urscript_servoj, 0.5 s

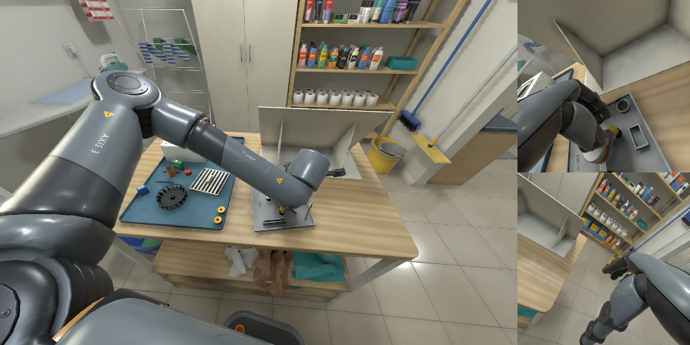R joints 6 81 52 103 -94 111 -172, 381 -419 372, 1 0 -100, 100 0 1, 96, tips 17 -13 122, 29 106 123, 6 107 125, -18 107 121. L joints 97 45 -100 123 58 -86 134, 516 11 64, 3 -4 -100, -88 -48 0, 20, tips 17 -29 124, 25 -64 125, 6 -65 125, -13 -40 66. Torso joints 594. Base. Head 15 45. Camera 129 20 511, 68 18 -71, 25 -97 0
servoj([0.1121, 1.4151, 0.9054, 1.8048, -1.6405, 1.9446, -3.0053]) # right
rq_move(0) # right
set_thumb([0.017, -0.013, 0.122]) # right
set_index([0.029, 0.106, 0.123]) # right
set_middle([0.006, 0.107, 0.125]) # right
set_ring([-0.018, 0.107, 0.121]) # right
servoj([1.6933, 0.7804, -1.7442, 2.1492, 1.0180, -1.4945, 2.3315]) # left
rq_move(203) # left
set_thumb([0.017, -0.029, 0.124]) # left
set_index([0.025, -0.064, 0.125]) # left
set_middle([0.006, -0.065, 0.125]) # left
set_ring([-0.013, -0.040, 0.066]) # left
set_torso([0.594])
set_base([0.000, 0.000, 0.0000])
set_head([0.2542, 0.7896])

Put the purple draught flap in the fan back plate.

servoj([0.1118, 1.4144, 0.9068, 1.8053, -1.6407, 1.9454, -3.0057]) # right
set_index([0.029, 0.106, 0.124]) # right
servoj([1.7129, 1.0094, -1.7966, 2.1847, 0.8987, -1.2188, 1.9503]) # left
rq_move(217) # left
set_thumb([0.017, -0.031, 0.124]) # left
set_index([0.025, -0.062, 0.125]) # left
set_middle([0.006, -0.062, 0.125]) # left
set_ring([-0.013, -0.040, 0.067]) # left
